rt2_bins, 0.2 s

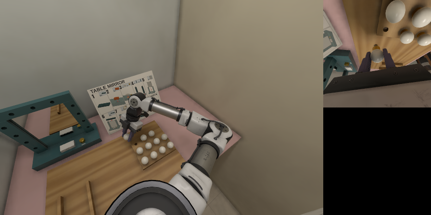R 624 95 104, -24 39 -89, -74 -66 -9, 33. Base. Head -12 44. Camera 250 -16 662, 70 -14 -70, -20 -98 0

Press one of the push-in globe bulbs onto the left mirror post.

0 134 163 143 132 104 141 255 128 128 128 128 128
